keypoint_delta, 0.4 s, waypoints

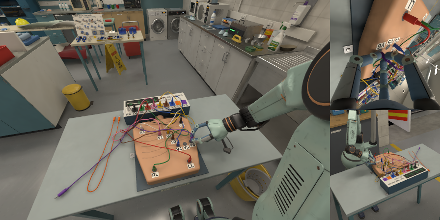R 132 496 303, -76 65 2, -65 -76 3, 10, tips 0 -18 146, 11 2 146, -10 2 145. Base. Head -13 46. Camera 587, 0 72 70, 100 0 0

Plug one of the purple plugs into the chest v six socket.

R499503500495494500508510500t500500500i485497493m516499492 B500500500 E500500
